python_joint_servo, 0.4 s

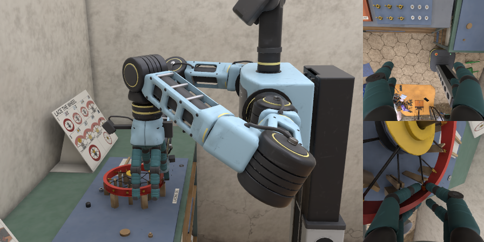R joints 97 20 -130 108 -101 95 -11, 392 -219 86, 7 -67 -74, 15 -72 68, 8, tips 18 -12 131, 19 12 131, -19 12 131, -19 -12 131. L joints 98 88 -71 127 -72 111 -47, 331 341 334, 0 0 -100, 0 -100 0, 112, tips 19 66 131, 19 -66 131, -19 -66 131, -19 66 131. Torso joints 755. Base. Camera 201 1058 683, 8 -95 -30, -100 -8 -2
right.servo_j([1.689, 0.350, -2.263, 1.876, -1.770, 1.654, -0.194])
right.gripper.move(0.008)
right.move_thumb(0.018, -0.012, 0.131)
right.move_index(0.019, 0.012, 0.131)
right.move_middle(-0.019, 0.012, 0.131)
right.move_ring(-0.019, -0.012, 0.131)
left.servo_j([1.714, 1.538, -1.236, 2.224, -1.264, 1.943, -0.827])
left.gripper.move(0.112)
left.move_thumb(0.019, 0.066, 0.131)
left.move_index(0.019, -0.066, 0.131)
left.move_middle(-0.019, -0.066, 0.131)
left.move_ring(-0.019, 0.066, 0.131)
torso.move(0.755)
base.move(0.000, 0.000, 0.000)

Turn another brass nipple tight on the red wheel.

right.servo_j([1.683, 0.339, -2.268, 1.866, -1.768, 1.663, -0.188])
right.gripper.move(0.000)
right.move_thumb(0.018, -0.008, 0.130)
right.move_index(0.019, 0.007, 0.129)
right.move_middle(-0.019, 0.007, 0.129)
right.move_ring(-0.019, -0.008, 0.130)
left.servo_j([1.714, 1.538, -1.237, 2.222, -1.264, 1.942, -0.828])
